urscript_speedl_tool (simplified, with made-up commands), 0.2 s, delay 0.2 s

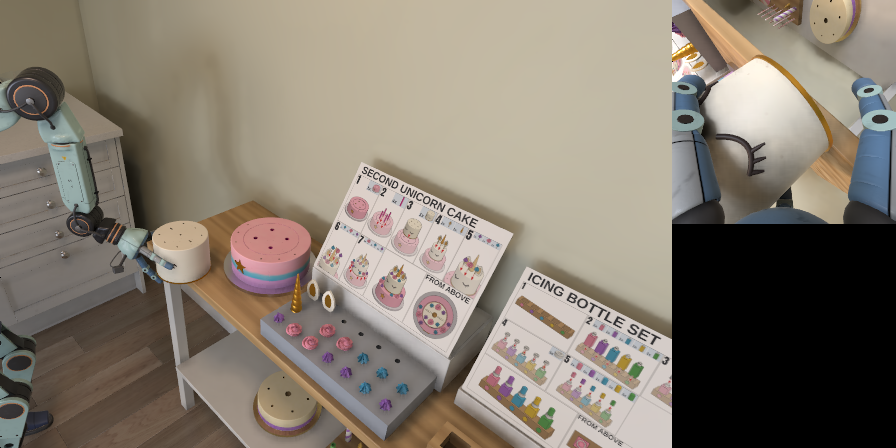R -403 873 1097, 87 50 2, -27 44 86, 142, tips 0 -94 140, 75 43 144, -81 48 140. Base. Camera 845, 5 54 84, 100 -8 0

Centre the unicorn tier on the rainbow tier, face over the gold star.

speedl(in_tool([0.000, 0.000, 0.000, 0.00, 0.00, 0.00]), a=5)
rq_move(0)
set_thumb([0.000, 0.000, 0.000])
set_index([-0.038, -0.020, -0.001])
set_middle([0.000, 0.000, 0.000])
set_base([0.000, 0.000, 0.00])
